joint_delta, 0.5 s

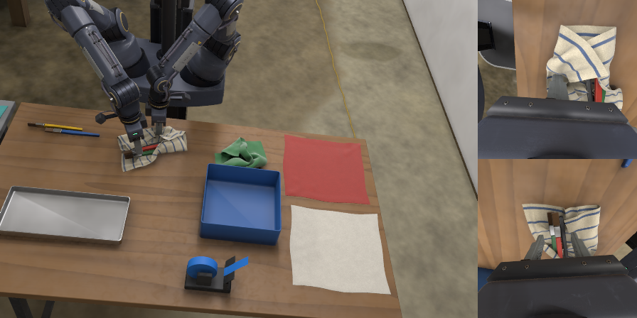R joints -5 47 21 92 -32 55 -71, 476 -38 47, -5 13 -99, -92 -39 0, 54. L joints -26 42 6 114 -34 40 -24, 367 19 15, 0 0 -100, 99 11 0, 0. Torso joints 415. Base. Camera 1624 181 1248, -68 7 -73, -3 99 12

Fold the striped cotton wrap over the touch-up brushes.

R529529508505513461477500 L500502500500500499500502 B500500500
